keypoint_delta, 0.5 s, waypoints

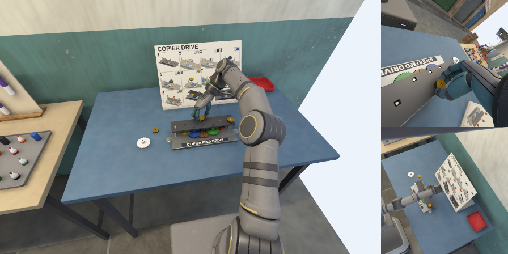R 48 499 528, -1 100 0, -86 -1 -51, 20, tips 12 23 104, 20 55 105, 5 54 105. Base. Head -9 47. Camera 574, 0 73 69, 100 0 0

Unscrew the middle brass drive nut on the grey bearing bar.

R500499500510500491493501508t501498500i500503500m500503500 B500500500
